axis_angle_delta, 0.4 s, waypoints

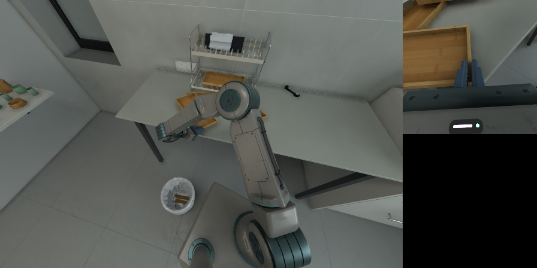R 383 406 820, 76 -39 -52, -50 -86 -8, 6. Base. Head 29 55. Camera -13 185 1413, 50 28 -82, 48 -88 0

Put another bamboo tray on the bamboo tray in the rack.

position: 0.1 -0.1 2.3; rotation: -0.08 0.34 -0.94 0.5; gripper: 0.0
head: -0.1 0.0
